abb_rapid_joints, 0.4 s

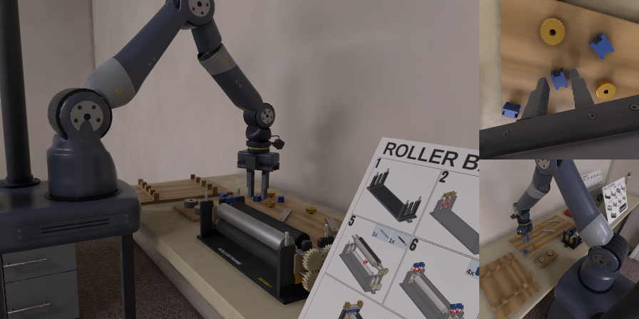R joints -4 52 85 0 44 -26, 535 38 32, -1 0 -100, 50 -87 -1, 31. Torso joints 496. Base. Camera -94 -979 337, 48 86 -17, 87 -49 0
MoveAbsJ [-4.4,51.8,84.8,0.4,43.7,-25.7], vmax, fine, tool0;
g_MoveTo 31.4;
Set_torso [496.5];
Set_base [0.0,0.0,0.0];

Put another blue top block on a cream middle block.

MoveAbsJ [-4.4,51.9,84.6,0.4,43.9,-25.6], vmax, fine, tool0;
g_MoveTo 8.4;
Set_base [0.0,0.1,0.0];
